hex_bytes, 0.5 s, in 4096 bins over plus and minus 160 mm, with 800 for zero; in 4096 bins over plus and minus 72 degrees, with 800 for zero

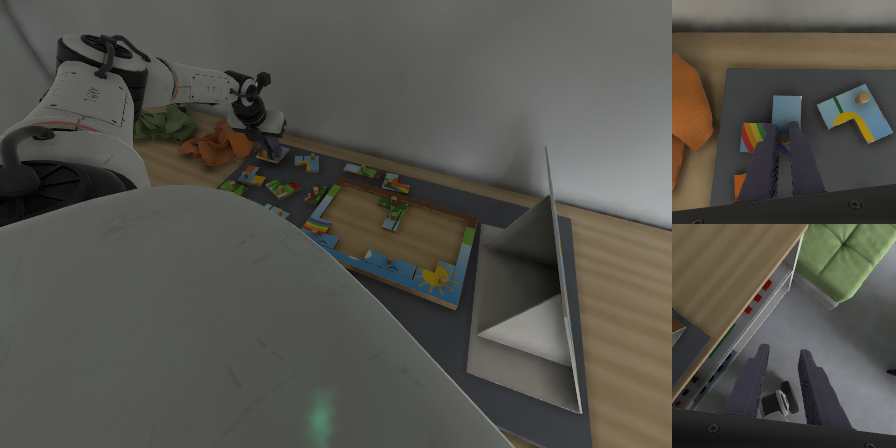R 393 265 -135, 25 97 3, 10 0 -100, 34. L -176 515 767, 11 88 45, 97 0 -23, 12. Base. Head 55 47. Camera 570, 0 73 68, 100 0 0

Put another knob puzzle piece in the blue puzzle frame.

800800800800800800BC0695ADC5BF9108025EBFFD800800800800800
